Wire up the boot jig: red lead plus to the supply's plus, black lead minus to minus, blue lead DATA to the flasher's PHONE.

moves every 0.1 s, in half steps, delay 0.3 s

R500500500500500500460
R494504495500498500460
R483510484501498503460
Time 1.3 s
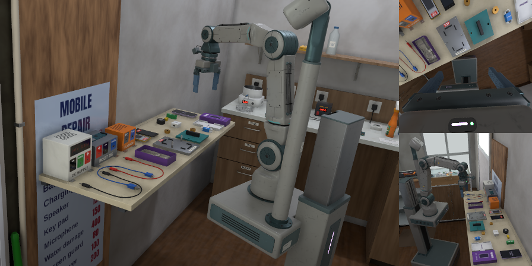C519 R520593658500600500569500572110e575531591

R465524467502496505460
R448534450506492507470
R433544439507490510500
R427548434507488510500
R426548431506488511500
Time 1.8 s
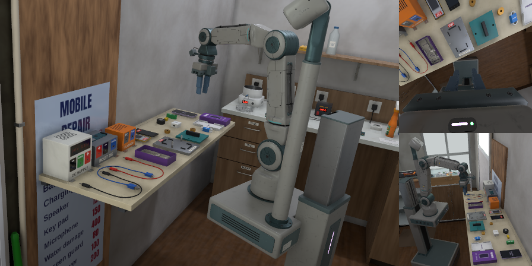C519 R513598652497600501567501574022e576531589

R426548431506488511500
R426548430506490511500
R426550431505488509500
R426550431504488511500
R426548431506488511500
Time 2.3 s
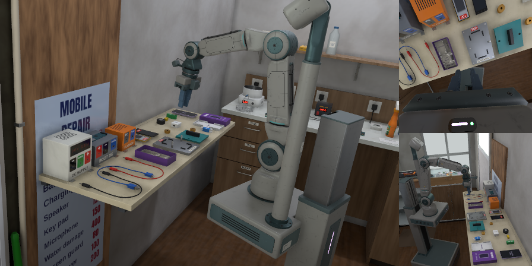C519 R495610634488599507559502581022e574531586

R426548430506488511500
R426548430506488511500
R426550431506490511500
R426548431506490511500
R426548431506488511500
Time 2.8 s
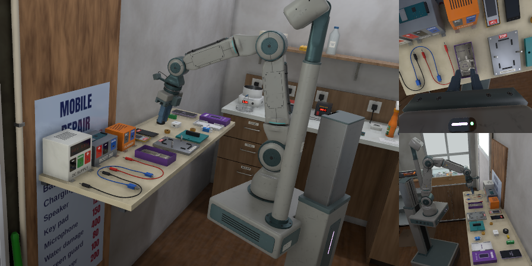C519 R475623617479597510550502587022e565532587

R426548431506488511500
R426548430507488510500
R426548430505488509500
R427548432504488511500
R430546436506490511500
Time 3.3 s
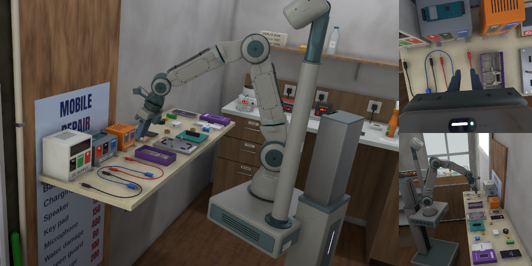C519 R458634601470594513542501591022e554536587

R443538446505492509500
R459526460504494506500
R480514482
R493504492501498503500
hold
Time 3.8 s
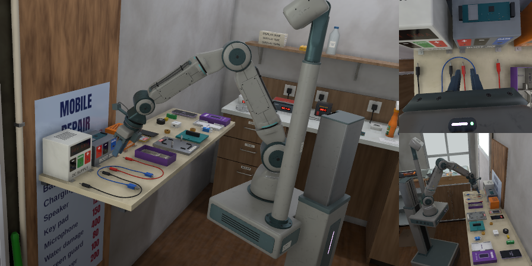C519 R441646584461591514533500594022e536544581

R502500501
hold
hold
R502502501
R509506500
R516514498500502500500
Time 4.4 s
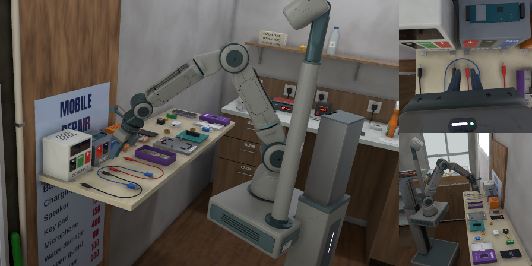C519 R440647583460591514532500595022e535545580

R518526499500504500500
R515538500498504499500
R502544505
R490544507
R486536507
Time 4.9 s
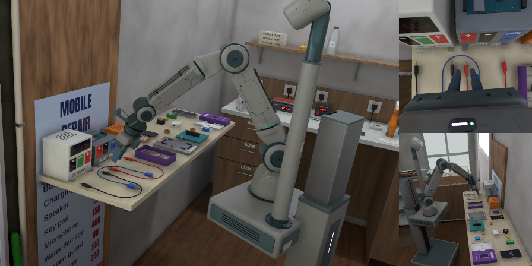C519 R443652583460591514534500594022e535545579

R488528503
R494514504
R497506501
hold
R500500500500500500478
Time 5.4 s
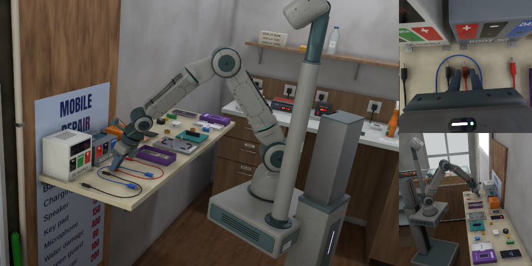C519 R440660584461591514534500594022e529549579

hold
hold
hold
hold
hold
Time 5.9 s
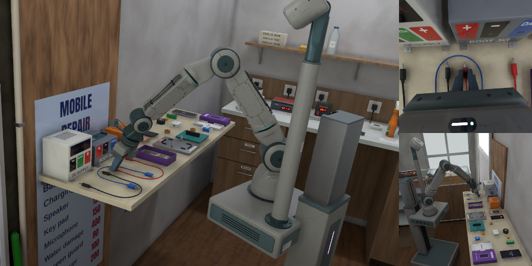C519 R440660584461591514534500594010e529549579

R504484500
R506468496500502500500
R492454479500504500500
R472450461500506500500
R451466447
R442486448500504500500
R447498467
R461500489
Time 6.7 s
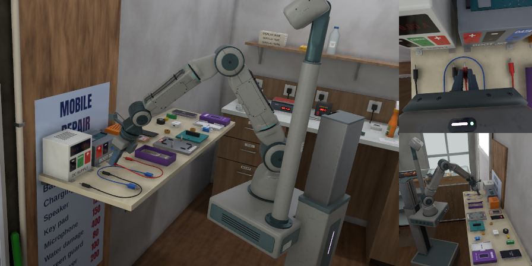C519 R437651579461591515537500593010e530548576

R481498503
R492498503
hold
hold
hold
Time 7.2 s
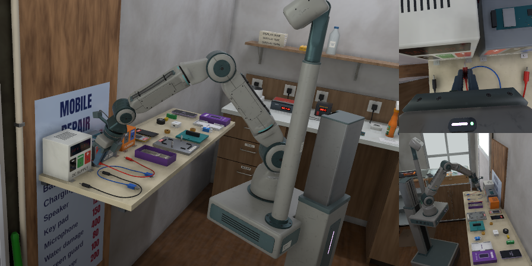C519 R427650574461591516538500592010e525553574

R495498502
R489498504
R487498505
R489500506
R489500506
R489500506
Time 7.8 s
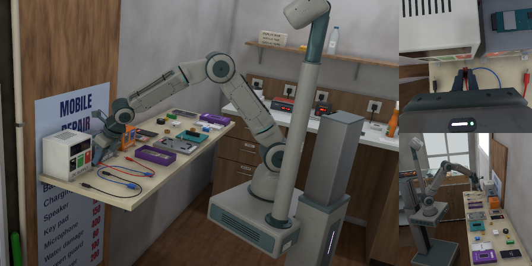C519 R426650574461591516538500592010e524554575

R486500507
R481500509
R478500510
R478500510
R473502512
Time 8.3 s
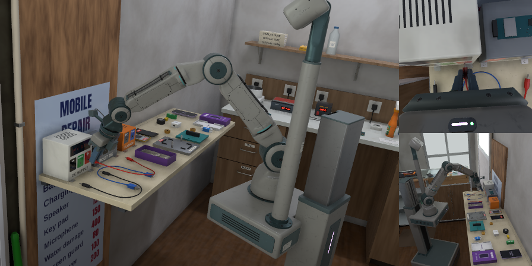C519 R423650575461591516538500592010e522555575

R473502512
hold
hold
R483502508
R492502503
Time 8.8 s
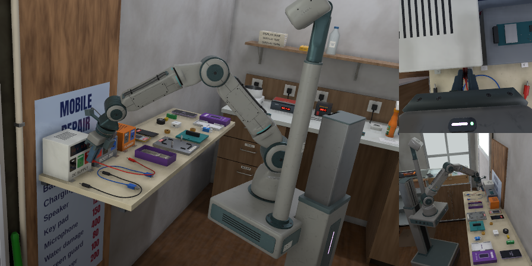C519 R421650576464592515538500592010e519558577

R497502501
R499502502
R500500500
hold
R499500502
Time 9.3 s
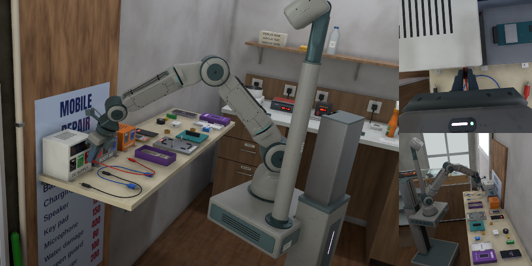C519 R421650576462591515538500592010e521556576

hold
R499500502500502500512
hold
hold
hold
R503498499
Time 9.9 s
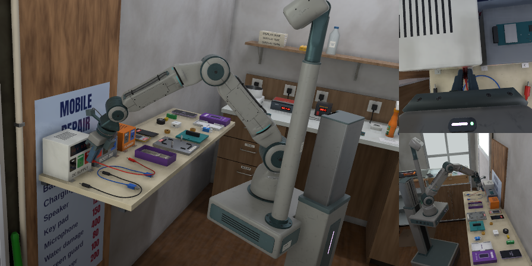C519 R421650576462591516539500592021e521556576

R505486498
R513474501
R532468521500504500500
R552474545500508500500
R567488570500512500500
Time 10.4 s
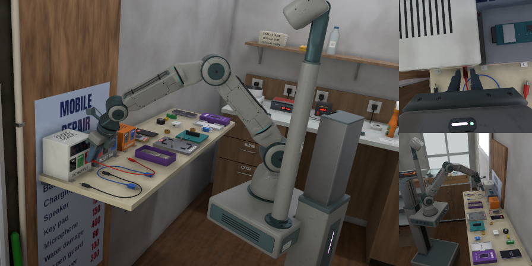C519 R422647576462591516539500592022e522555576

R573500581500514500500
R574506584500516500500
R574506584502516501500
R571506580502514501500
R567506576500514500500
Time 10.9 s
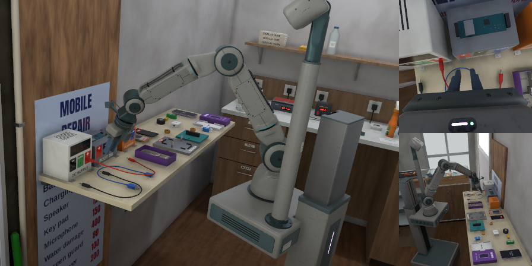C519 R438645593463591520548501588022e534546580

R553504559500510500500
R535502540501506498500
R516502518
hold
R500502500500502500500
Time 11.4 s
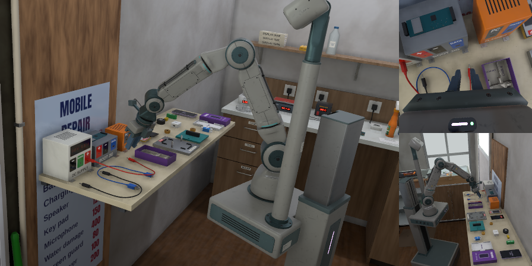C519 R453646609465590524557500582022e542541584

hold
hold
hold
R507506494
R511514490
R514528489
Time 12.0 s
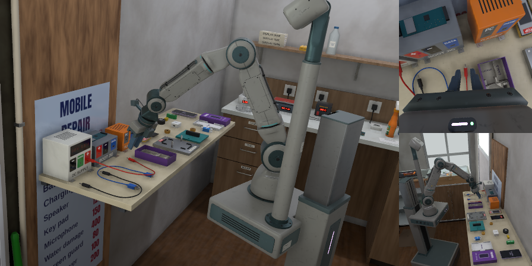C519 R453647610465591524558500582022e542541584

R510540492
R501546498
R490544507
R489538510
R490528508
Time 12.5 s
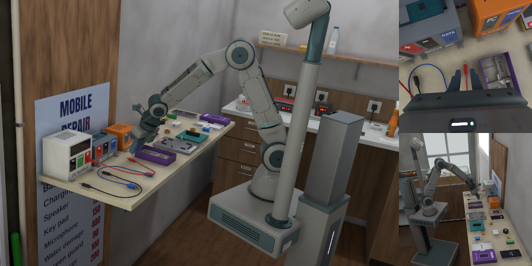C519 R456653608465591524558500582022e539542582

R494514504
R497506503
hold
hold
R500498500500500500478
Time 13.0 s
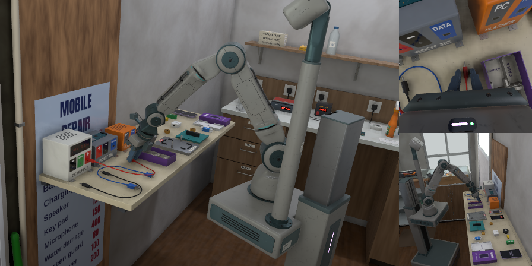C519 R453660610465591524558500582022e534546583

hold
hold
hold
hold
hold
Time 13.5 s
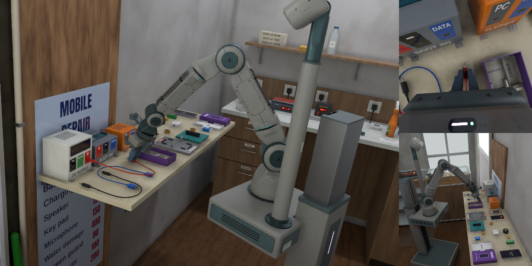C519 R453660610465591524558500582011e534546583

R503486497
R506470492
R494452475500494500500
R474450455500488500500
R450464436500482500500
R435484425500478500500e474516499
R430496427500478500500
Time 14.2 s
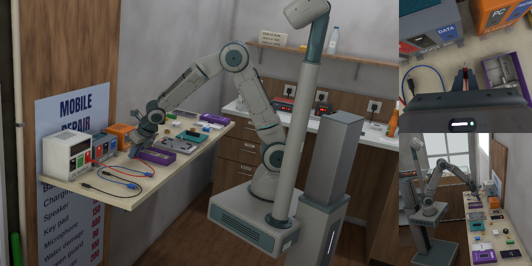C519 R452653606465591523556500583011e538543582

R435500440500480500500
R450500464499486502500
R465498486
R481498503
hold
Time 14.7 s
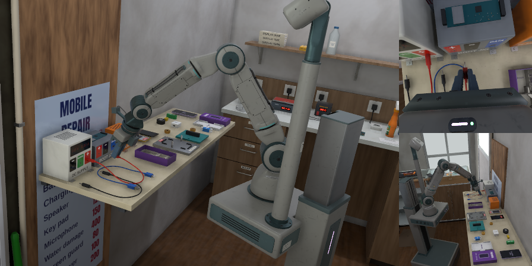C519 R437650589462591517540499592011e531548581

R499500502
R500500500
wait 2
R497500503
R493500506
R490500507
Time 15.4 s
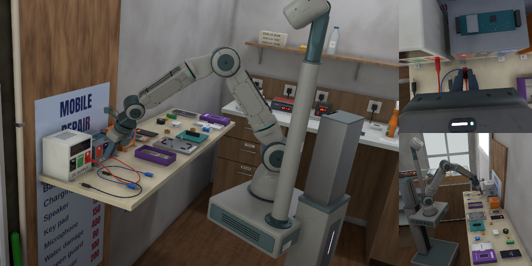C519 R433650589461590517539500592011e529549582

R489498506
R489498504
R489500504
R486500507
R483500508
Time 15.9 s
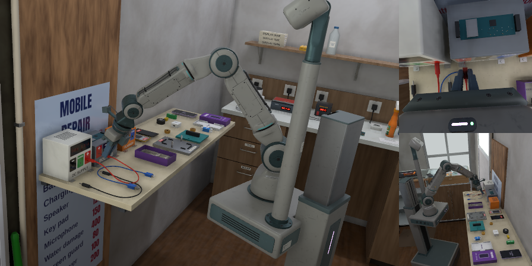C519 R431650590461590517539500592011e528550583

R478500510
R477500512500500500500
R472502514
R469502515
R475500513
